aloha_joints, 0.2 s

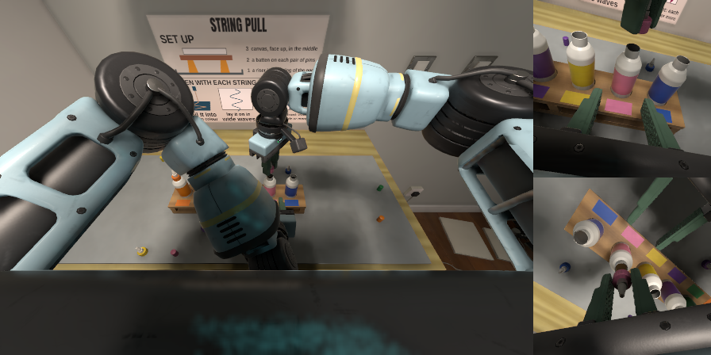R joints 112 13 -97 88 98 -85 -159, 467 -9 1042, -1 1 -100, -80 60 1, 23. L joints 118 -13 -133 122 -143 98 -30, 399 -9 969, 89 1 -45, 1 -100 -2, 51. Torso joints 490. Base. Head 0 50. Camera 127 0 1408, 64 0 -77, 0 -100 0
[2.054, -0.222, -2.314, 2.127, -2.494, 1.703, -0.532, 0.47, 1.952, 0.228, -1.691, 1.534, 1.716, -1.478, -2.775, 0.21, 0.490, 0.000, 0.000, 0.000, 0.001, 0.879]

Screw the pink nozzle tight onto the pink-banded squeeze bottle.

[2.055, -0.218, -2.316, 2.120, -2.497, 1.693, -0.537, 0.47, 1.946, 0.228, -1.694, 1.533, 1.711, -1.473, -2.775, 0.17, 0.490, 0.000, 0.000, 0.000, 0.000, 0.879]
